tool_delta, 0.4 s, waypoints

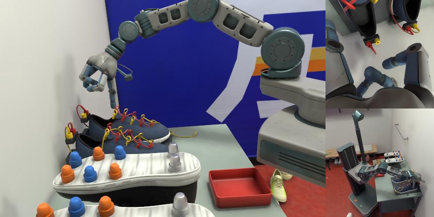R -290 230 835, -64 71 -31, -56 -70 -44, 84, tips 0 -126 136, 21 0 125, 0 -23 99, -21 0 125. Base. Camera 433, -2 34 94, 100 7 0

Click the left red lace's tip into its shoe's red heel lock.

R500485518500497505499t500500500i500500500m500500500r500500500 B500500500
